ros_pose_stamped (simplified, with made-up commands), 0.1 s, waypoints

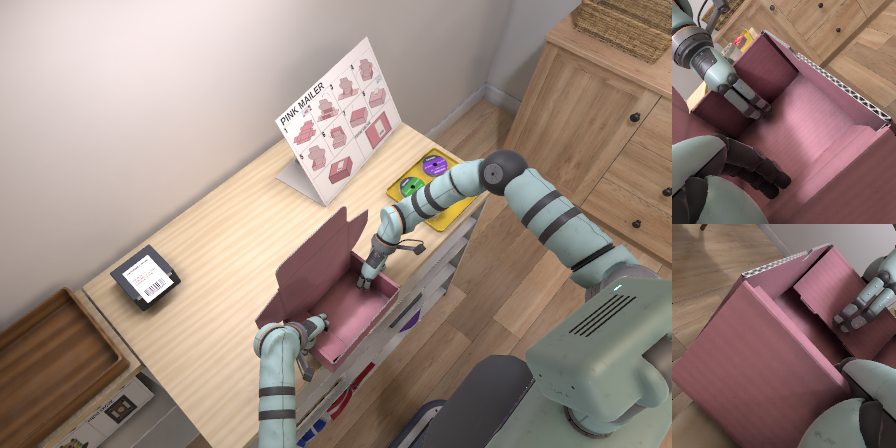R 497 -106 15, 0 0 -100, -2 100 0, 21, tips 13 22 105, 18 57 105, 4 56 105. L 486 108 45, 1 0 -100, -15 99 0, 64, tips 12 -1 105, 18 -76 105, 4 -78 105. Base. Camera 179 330 1131, 39 -38 -84, -72 -69 -2
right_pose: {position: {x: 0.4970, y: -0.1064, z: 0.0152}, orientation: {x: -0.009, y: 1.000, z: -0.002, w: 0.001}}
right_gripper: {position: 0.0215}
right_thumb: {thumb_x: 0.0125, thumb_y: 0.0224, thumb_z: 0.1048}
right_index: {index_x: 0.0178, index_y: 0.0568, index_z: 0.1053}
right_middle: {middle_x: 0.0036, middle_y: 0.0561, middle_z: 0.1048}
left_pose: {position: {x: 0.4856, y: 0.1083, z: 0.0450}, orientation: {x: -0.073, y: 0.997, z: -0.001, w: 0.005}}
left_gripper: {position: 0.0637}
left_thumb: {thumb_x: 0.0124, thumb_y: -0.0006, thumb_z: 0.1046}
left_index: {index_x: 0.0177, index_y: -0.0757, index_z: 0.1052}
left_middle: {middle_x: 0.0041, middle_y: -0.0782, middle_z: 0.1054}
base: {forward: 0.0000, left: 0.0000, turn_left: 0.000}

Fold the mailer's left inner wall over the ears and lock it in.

right_pose: {position: {x: 0.4969, y: -0.1072, z: 0.0074}, orientation: {x: -0.002, y: 1.000, z: -0.002, w: -0.001}}
right_thumb: {thumb_x: 0.0125, thumb_y: 0.0225, thumb_z: 0.1048}
right_index: {index_x: 0.0181, index_y: 0.0589, index_z: 0.1062}
right_middle: {middle_x: 0.0037, middle_y: 0.0563, middle_z: 0.1049}
left_pose: {position: {x: 0.4857, y: 0.1140, z: 0.0370}, orientation: {x: -0.073, y: 0.997, z: 0.000, w: 0.005}}
left_gripper: {position: 0.0512}
left_thumb: {thumb_x: 0.0126, thumb_y: -0.0100, thumb_z: 0.1048}
left_index: {index_x: 0.0177, index_y: -0.0708, index_z: 0.1053}
left_middle: {middle_x: 0.0031, middle_y: -0.0752, middle_z: 0.1054}
base: {forward: -0.0003, left: -0.0009, turn_left: 0.000}
